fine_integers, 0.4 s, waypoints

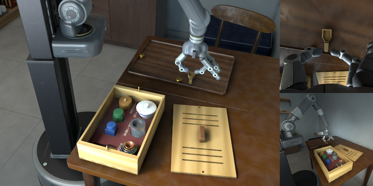R 581 -17 57, 0 -1 -100, 98 -20 0, 24, tips 0 -25 158, 30 124 157, 0 23 160, -30 125 157. Base. Camera 357 -1231 936, -1 77 -64, 100 2 1
58108,-1748,5728,24330,19842,-86,2405,0,-2480,15770,3034,12433,15689,0,2255,16045,-3034,12472,15694,0,0,0

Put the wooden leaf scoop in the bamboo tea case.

58076,-1828,2230,24219,19974,-53,2438,0,-2580,15770,3034,12401,15761,0,2267,16037,-3034,12486,15683,-8,0,-1
